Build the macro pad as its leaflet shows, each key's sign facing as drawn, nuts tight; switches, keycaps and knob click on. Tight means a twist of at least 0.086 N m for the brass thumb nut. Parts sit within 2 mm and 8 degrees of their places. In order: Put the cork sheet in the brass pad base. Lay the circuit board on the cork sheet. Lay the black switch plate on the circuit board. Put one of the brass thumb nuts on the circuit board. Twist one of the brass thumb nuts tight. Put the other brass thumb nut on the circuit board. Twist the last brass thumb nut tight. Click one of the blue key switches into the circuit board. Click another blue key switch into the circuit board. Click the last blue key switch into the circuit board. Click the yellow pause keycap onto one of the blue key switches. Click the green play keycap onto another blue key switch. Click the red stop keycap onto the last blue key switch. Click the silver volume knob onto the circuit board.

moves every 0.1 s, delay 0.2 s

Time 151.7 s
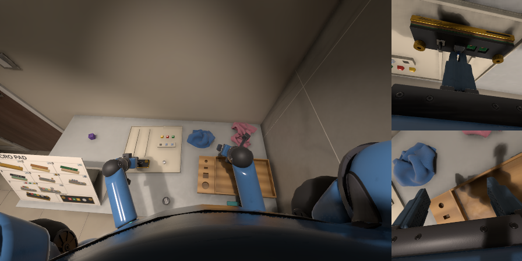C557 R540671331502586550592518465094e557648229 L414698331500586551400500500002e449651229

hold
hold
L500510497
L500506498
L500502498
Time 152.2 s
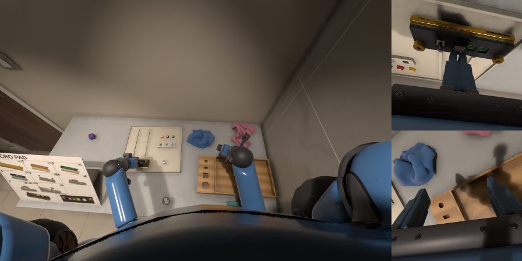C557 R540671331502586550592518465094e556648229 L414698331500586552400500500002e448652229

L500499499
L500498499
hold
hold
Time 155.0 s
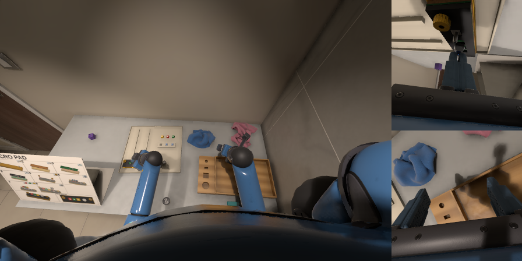C557 R540671331502587550592518465094e557648228 L412695327427567516478499403002e444652238

L499500498500490502500
L500500499500496500500
hold
L500500500500500500500
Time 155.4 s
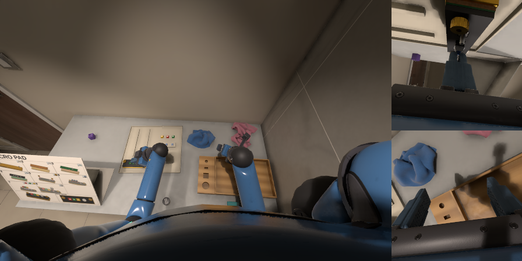C557 R540671330502587550592518465094e557648228 L412695326423564502497499400002e445652247

hold
hold
hold
L500501500
L500503500
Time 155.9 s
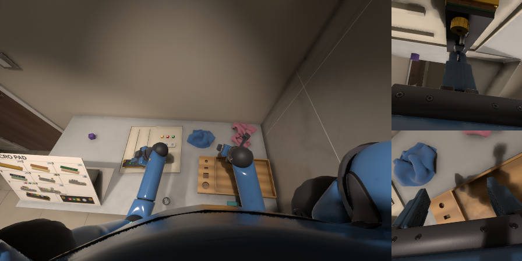C557 R540671330502587550592518465094e557648228 L412695326423564502497499400002e445652247

L500503500
L500503500
L500503500
hold
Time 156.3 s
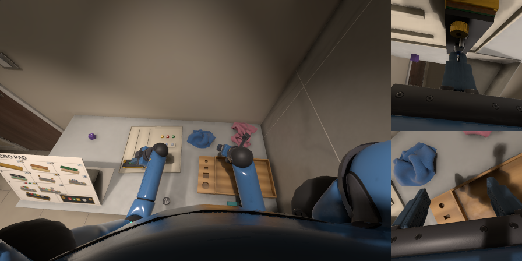C557 R540671331502587550592518465094e557648228 L412696327423564502497499400002e445652247

L500503500
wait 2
L500501500
L499499500
hold
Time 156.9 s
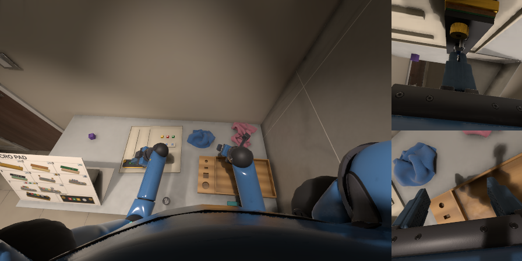C557 R540671331502586550592518465094e557648229 L412696327423563502497499400002e445652247

L499499500
L499500499
L500501500
L500503500
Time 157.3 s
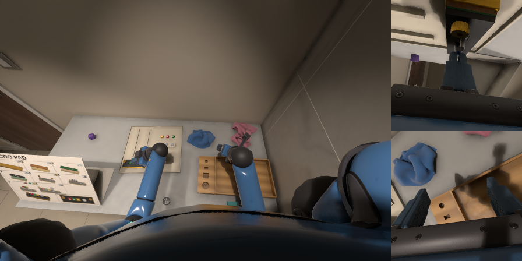C557 R540671330502587550592518465094e557648228 L412696327423564502497499400002e445652247

hold
L500502500
hold
hold
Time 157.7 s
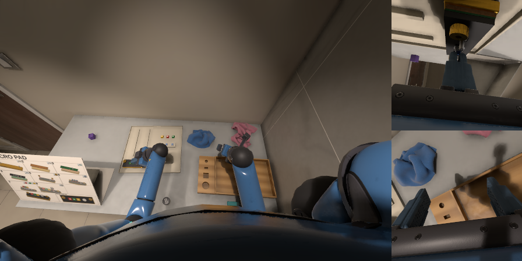C557 R540671331502587550592518465094e557648229 L412697327423564502497499400002e445652247

L500503500
L501505500
L501508500
L501509500
L501509500
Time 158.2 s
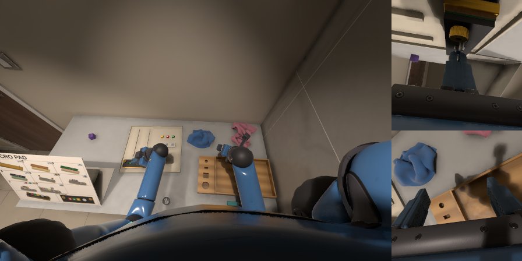C557 R540671331502586550592518465094e557648229 L412697327422563502497499400002e445652248

hold
hold
L500506500
L500504500
L500501500
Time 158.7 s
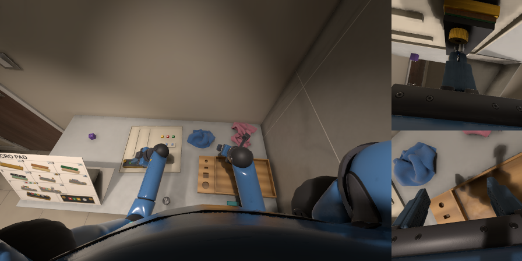C557 R540671331502586550592518465094e557648229 L412698327422562502497499400002e445652248

L500499500
L500498500
hold
hold
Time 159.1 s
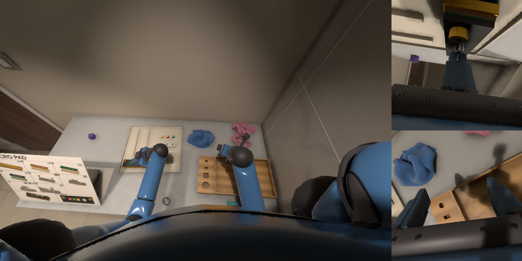C557 R540671330502587550592518465094e557648228 L412697326423564502497499400002e445652247

L501499500500500500514
L501500500
hold
hold
hold
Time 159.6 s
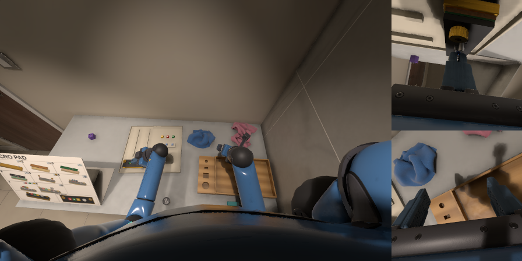C557 R540671331502587550592518465094e557648229 L412698326423564502497499400009e445652247

hold
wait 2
L503495502496504500500
L507491505490509499500
L514492509481516497500
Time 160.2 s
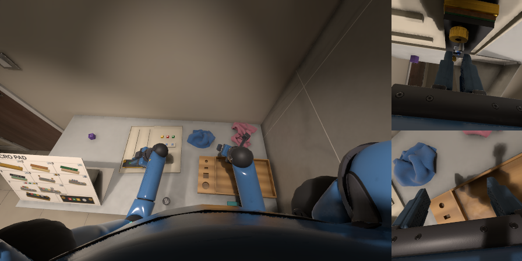C557 R540671331502587550592518465094e557648228 L412697327423564502496498400016e445652247

L520495513472523496500
L524497516467528495500
L526499517466531495500
L526500517466533494500
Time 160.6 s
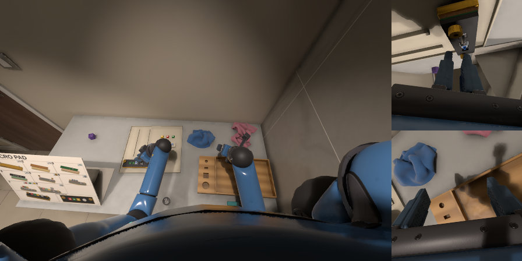C557 R540671331502587550592518465094e557648229 L419694331427568501467466412016e446651251

L526500517466533494500
L527500517467534494500
L526500517468535494500
L526500518469536493500
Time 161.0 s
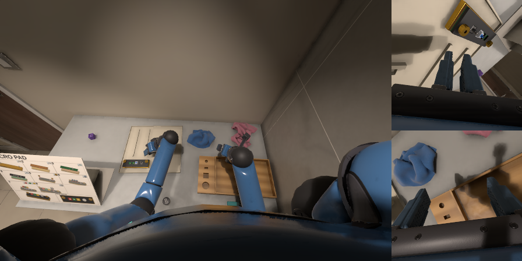C557 R540671331502587550592518465094e557648228 L433694340434575499428436475016e451649263

L526500517469537493500
L526500517470537493500
L527500517471538493500
L527499517473539493500
